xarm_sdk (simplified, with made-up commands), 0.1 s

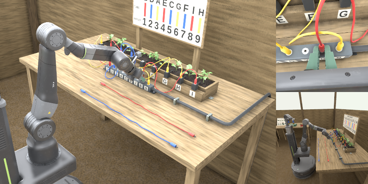R 635 -114 58, 71 0 -70, 1 -100 1, 11. Base. Camera -504 -1163 866, 63 59 -50, 70 -71 4
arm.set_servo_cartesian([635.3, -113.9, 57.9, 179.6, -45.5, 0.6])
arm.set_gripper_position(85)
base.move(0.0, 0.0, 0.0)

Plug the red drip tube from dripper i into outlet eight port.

arm.set_servo_cartesian([636.3, -114.1, 58.4, 179.9, -44.0, 0.4])
arm.set_gripper_position(4)
base.move(0.1, -0.1, 0.0)
